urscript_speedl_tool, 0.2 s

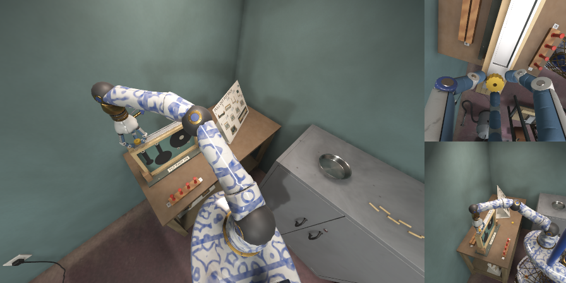R -356 520 421, 0 100 0, 50 0 -87, 37, tips 0 -26 147, 23 13 147, -23 13 146. Base. Camera 835, 0 78 63, 100 0 0

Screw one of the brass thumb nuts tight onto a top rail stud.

speedl(in_tool([0.000, 0.000, 0.000, 0.01, 0.00, -1.96]), a=5)
rq_move(205)
set_thumb([0.000, 0.019, 0.000])
set_index([-0.018, -0.012, 0.001])
set_middle([0.015, -0.007, 0.000])
set_base([0.000, 0.000, 0.00])
